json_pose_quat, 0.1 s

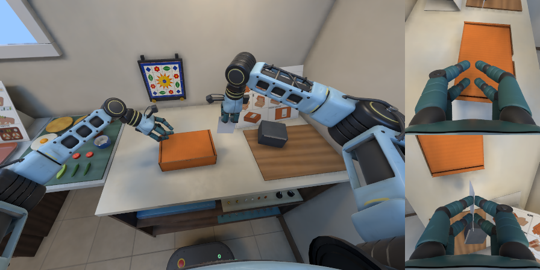R 545 -173 205, 21 -3 -98, 97 -10 21, 0, tips 19 -3 129, 19 6 130, -19 5 130, -19 -5 130. L 568 80 133, 7 -70 -71, -99 -10 0, 8, tips 19 12 131, 19 -12 131, -19 -12 131, -19 11 131. Base. Head -8 48. Camera 133 -11 584, 66 -9 -74, -14 -99 0
{"right": {"position": [0.545, -0.173, 0.205], "rotation": [0.080, 0.739, 0.666, 0.069], "gripper": 0.000, "thumb": [0.019, -0.003, 0.129], "index": [0.019, 0.006, 0.130], "middle": [-0.019, 0.005, 0.130], "ring": [-0.019, -0.005, 0.130]}, "left": {"position": [0.568, 0.080, 0.133], "rotation": [0.257, 0.686, -0.618, 0.285], "gripper": 0.008, "thumb": [0.019, 0.012, 0.131], "index": [0.019, -0.012, 0.131], "middle": [-0.019, -0.012, 0.131], "ring": [-0.019, 0.011, 0.131]}, "base": [0.000, 0.000, 0.000], "head": [-0.139, 0.836]}

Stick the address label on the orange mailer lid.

{"right": {"position": [0.537, -0.088, 0.202], "rotation": [0.095, 0.705, 0.696, 0.096], "thumb": [0.019, 0.021, 0.112], "index": [0.019, -0.031, 0.100], "middle": [-0.019, -0.031, 0.099], "ring": [-0.019, 0.030, 0.101]}, "left": {"position": [0.568, 0.081, 0.133], "middle": [-0.019, -0.013, 0.131], "ring": [-0.019, 0.012, 0.131]}}
